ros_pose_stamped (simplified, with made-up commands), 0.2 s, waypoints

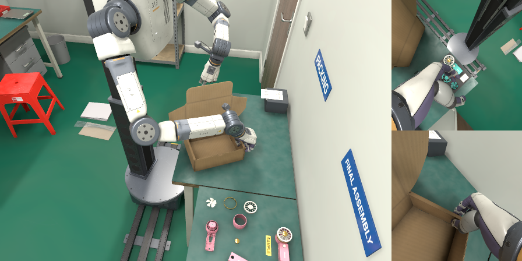R 518 -77 69, -16 7 -99, 81 59 -9, 5, tips 15 36 124, 20 55 125, 4 56 125, -13 57 120, -29 53 109. L 245 200 182, -29 66 -69, 11 74 66, 48, tips 15 -15 124, 24 -78 126, 6 -77 125, -10 -40 66, -22 -39 59. Base. Camera 594 -854 965, -24 64 -73, 93 36 1
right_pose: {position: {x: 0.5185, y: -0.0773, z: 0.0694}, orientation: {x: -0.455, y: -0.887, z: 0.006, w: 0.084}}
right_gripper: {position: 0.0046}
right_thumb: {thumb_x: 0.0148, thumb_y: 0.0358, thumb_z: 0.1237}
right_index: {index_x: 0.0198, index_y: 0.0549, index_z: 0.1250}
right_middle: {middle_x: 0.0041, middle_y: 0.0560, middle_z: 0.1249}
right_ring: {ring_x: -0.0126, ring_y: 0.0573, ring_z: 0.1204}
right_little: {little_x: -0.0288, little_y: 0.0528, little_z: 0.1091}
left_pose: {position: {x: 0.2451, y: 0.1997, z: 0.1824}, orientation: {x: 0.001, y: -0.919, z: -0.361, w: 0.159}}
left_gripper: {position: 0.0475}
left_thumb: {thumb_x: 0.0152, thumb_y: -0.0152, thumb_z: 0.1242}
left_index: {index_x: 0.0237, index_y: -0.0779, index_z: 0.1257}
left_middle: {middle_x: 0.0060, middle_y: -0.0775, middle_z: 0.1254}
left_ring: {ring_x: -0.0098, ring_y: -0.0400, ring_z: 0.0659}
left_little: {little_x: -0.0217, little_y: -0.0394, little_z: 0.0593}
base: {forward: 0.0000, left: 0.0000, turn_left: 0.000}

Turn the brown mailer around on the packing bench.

right_pose: {position: {x: 0.5237, y: -0.0913, z: 0.0693}, orientation: {x: -0.516, y: -0.853, z: 0.003, w: 0.083}}
right_gripper: {position: 0.0000}
right_thumb: {thumb_x: 0.0176, thumb_y: 0.0582, thumb_z: 0.1147}
right_index: {index_x: 0.0196, index_y: 0.0427, index_z: 0.1200}
right_middle: {middle_x: 0.0049, middle_y: 0.0493, middle_z: 0.1218}
right_ring: {ring_x: -0.0126, ring_y: 0.0571, ring_z: 0.1206}
right_little: {little_x: -0.0271, little_y: 0.0515, little_z: 0.1086}
left_pose: {position: {x: 0.2451, y: 0.1997, z: 0.1824}, orientation: {x: 0.001, y: -0.919, z: -0.361, w: 0.158}}
left_gripper: {position: 0.0477}
left_thumb: {thumb_x: 0.0154, thumb_y: -0.0153, thumb_z: 0.1242}
left_index: {index_x: 0.0237, index_y: -0.0778, index_z: 0.1256}
left_middle: {middle_x: 0.0060, middle_y: -0.0776, middle_z: 0.1254}
left_ring: {ring_x: -0.0098, ring_y: -0.0399, ring_z: 0.0659}
left_little: {little_x: -0.0212, little_y: -0.0395, little_z: 0.0585}
